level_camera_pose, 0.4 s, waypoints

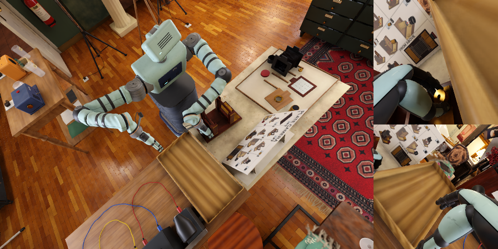R -329 783 263, 0 100 0, 77 0 -64, 81, tips 13 -10 103, 18 89 104, 3 90 105. L -73 999 366, 0 100 0, -86 0 51, 18, tips 13 -23 104, 20 -55 105, 6 -54 105. Base. Camera 1037, -18 89 41, 98 20 0
R418696316500600500577500436081t500500500i500500500m500500500 L482750342500600500414500551018t500500500i500500500m500500500 B500500500

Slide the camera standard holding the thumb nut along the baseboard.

L487750342500600500410500544000t500488497i500505499m500505499
